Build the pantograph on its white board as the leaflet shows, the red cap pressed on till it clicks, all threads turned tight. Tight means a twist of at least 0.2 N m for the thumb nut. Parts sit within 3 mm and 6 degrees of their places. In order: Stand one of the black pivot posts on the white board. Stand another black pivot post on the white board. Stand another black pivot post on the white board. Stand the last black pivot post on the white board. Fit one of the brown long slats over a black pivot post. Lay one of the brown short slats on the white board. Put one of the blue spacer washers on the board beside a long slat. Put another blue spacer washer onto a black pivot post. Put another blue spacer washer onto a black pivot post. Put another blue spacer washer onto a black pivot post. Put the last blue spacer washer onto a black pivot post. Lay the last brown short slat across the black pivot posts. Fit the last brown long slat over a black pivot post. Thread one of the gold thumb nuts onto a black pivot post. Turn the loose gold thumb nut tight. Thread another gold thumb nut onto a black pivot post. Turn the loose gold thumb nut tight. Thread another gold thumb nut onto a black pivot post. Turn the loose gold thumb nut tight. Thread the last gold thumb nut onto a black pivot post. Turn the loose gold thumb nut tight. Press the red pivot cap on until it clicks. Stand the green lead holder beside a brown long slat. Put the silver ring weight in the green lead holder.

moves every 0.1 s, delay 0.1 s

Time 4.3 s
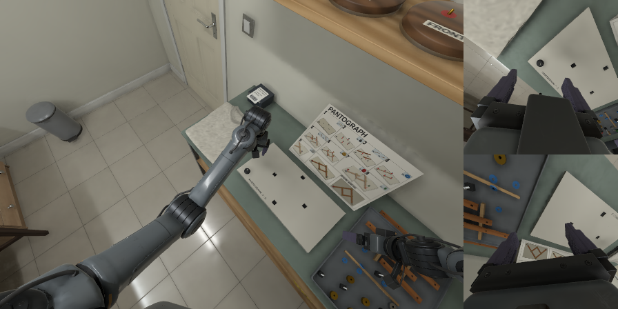C565 R612676249495598518403491522094e632585170 L519670336500600500597500478094e465632265

R505527469498504499500e476533468
R503526465497504498500e473530468
R502524464496503498500e472526471
R500522464495503498500e472523474
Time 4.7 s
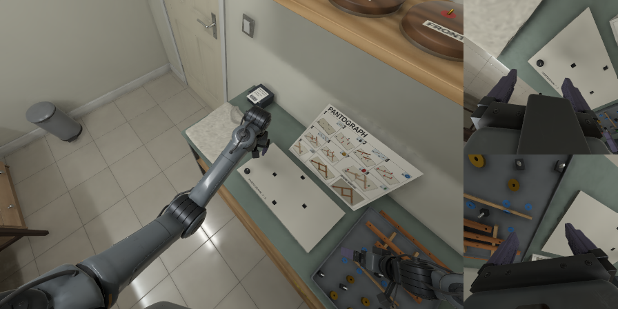C565 R613688234497599514404493528094e621600155 L519670336500600500597500478094e465632265

R499520464495503498500e472519476
R497518465495503499500e473516478
R497516468495503500500e475513481
R496513471495502499500e478510484
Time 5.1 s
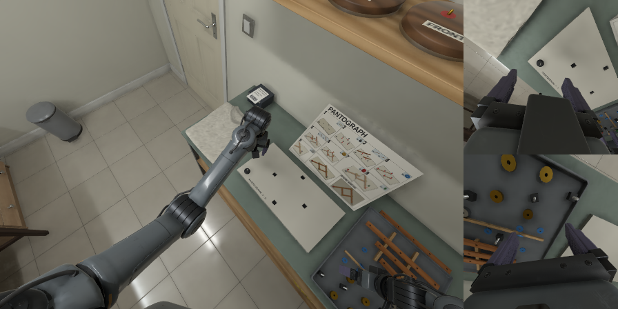C565 R613697218499600507406497533094e609609144 L519670336500600500597500478094e465632265

R496511475496502499500e481508487
R496509480497501500500e484506490
R497506485497501500500e489504493
R499503491e493502496
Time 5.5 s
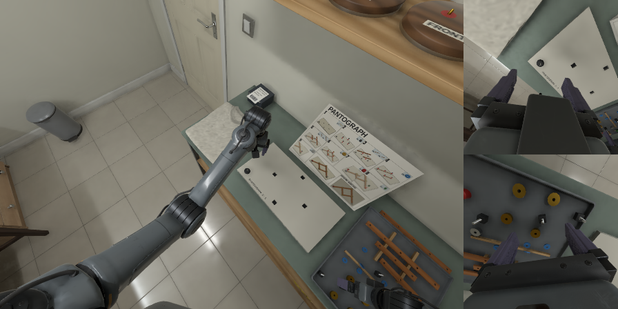C565 R611701208500600501406499535094e600613138 L519670336500600500597500478094e466632265

R499501496
hold
hold
R500500501500500500491
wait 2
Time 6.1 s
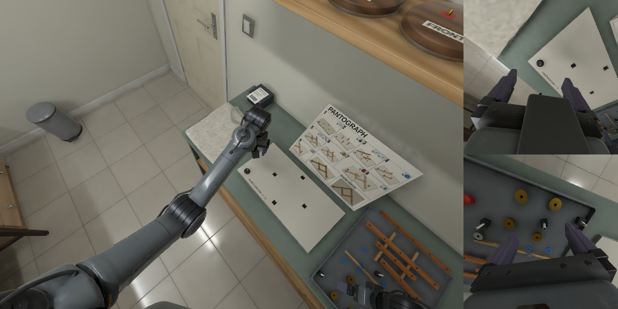C565 R611701204500600500407500536094e599612135 L520669334500600500597500477094e466631263

hold
R500500500500500500491
hold
R500500500500500500491
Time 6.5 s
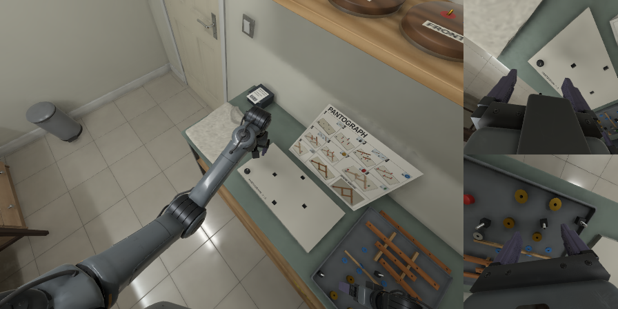C565 R611701204500600500407500536076e599612135 L520669334500600500597500477094e466631263

hold
R500500500500500500491
hold
R500500500500500500491
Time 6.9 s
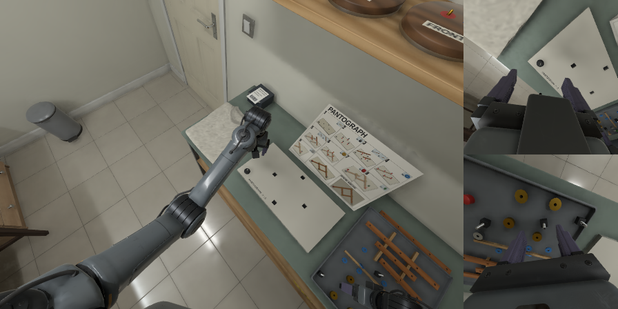C565 R611701204500600500407500536058e599612135 L520669334500600500597500477094e466631263

hold
R500500500500500500491
hold
R500500500500500500491
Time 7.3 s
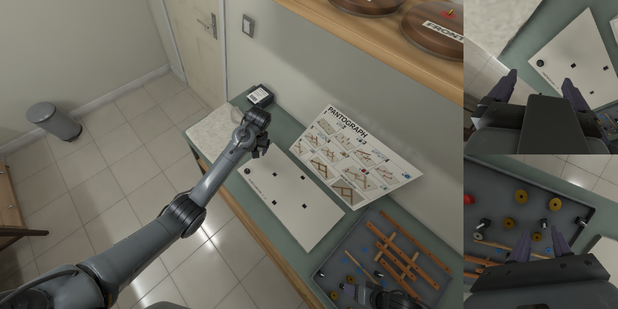C565 R611701204500600500407500536040e599612135 L520669334500600500597500477094e466631263

hold
R500500500500500500496
R498505500e503499501
R495512501500502500500e503500502
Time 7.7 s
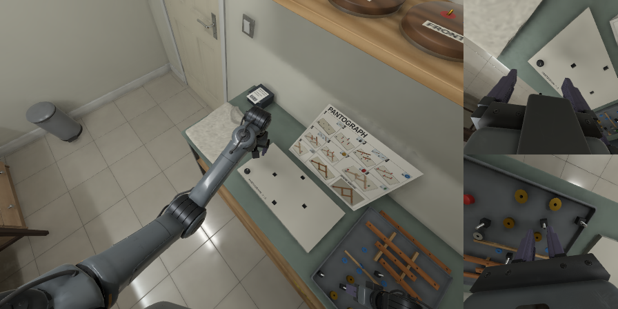C565 R611701204500600500407500536027e599612135 L520669334500600500597500477094e466631263

R496519502
R498525501
R499523500
R500515500
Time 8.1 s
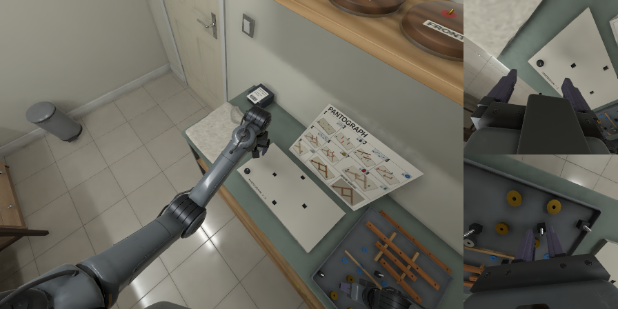C565 R609710207500600500407500537027e598615138 L519670336500600500597500478094e465632265

R500508500
hold
R500501500
R500500500500500500491
